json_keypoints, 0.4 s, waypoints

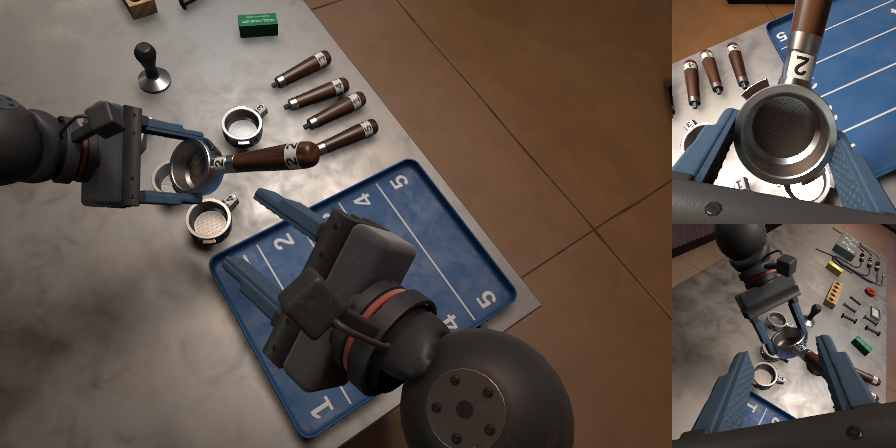R 756 11 361, -7 91 -41, 77 31 55, 50. L 787 203 183, 75 -30 -58, -57 -73 -37, 69. Camera 679 -119 708, 35 26 -90, 76 -65 11
{"right": {"points": [764.1, -98.2, 410.5, 728.7, -0.1, 341.5, 783.2, 21.7, 380.5]}, "left": {"points": [696.2, 239.0, 252.9, 761.1, 170.8, 166.1, 812.4, 235.9, 199.2]}}

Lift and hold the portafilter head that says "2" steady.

{"right": {"points": [762.2, -75.5, 394.8, 719.3, 30.6, 344.5, 789.5, 36.5, 346.3]}, "left": {"points": [649.1, 263.1, 259.4, 722.5, 185.2, 192.1, 769.5, 233.2, 234.9]}}
